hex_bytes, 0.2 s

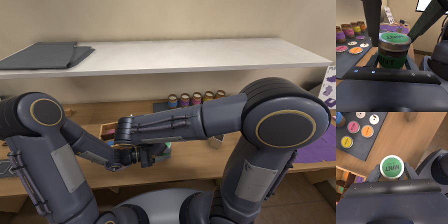R -20 476 263, 39 87 31, 61 1 -79, 67. L -10 531 267, 95 14 28, 28 0 -96, 66. Base. Head -8 46. Camera 635, 0 73 69, 100 0 0

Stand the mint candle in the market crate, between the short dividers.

8008008008008008007B5800800800800800800339800800800800800
